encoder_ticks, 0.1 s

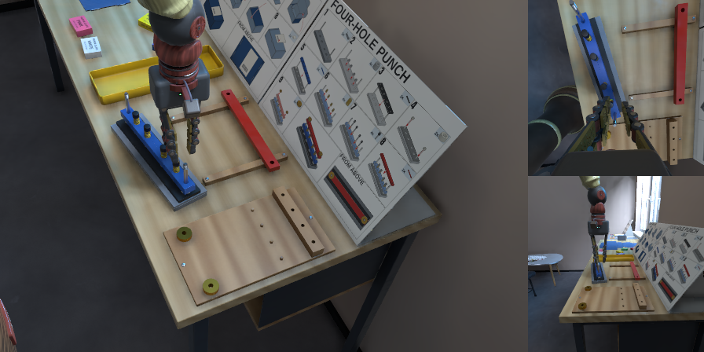R joints -26 39 40 76 0 25 -56, 561 256 104, 0 0 -100, 99 -16 0, 23. Torso joints 404. Camera 264 -408 869, 39 52 -76, 85 -51 9
1757,2497,2499,2910,2052,2328,1414,23,404

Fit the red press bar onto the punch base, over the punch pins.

1769,2550,2456,2840,2051,2390,1397,35,404
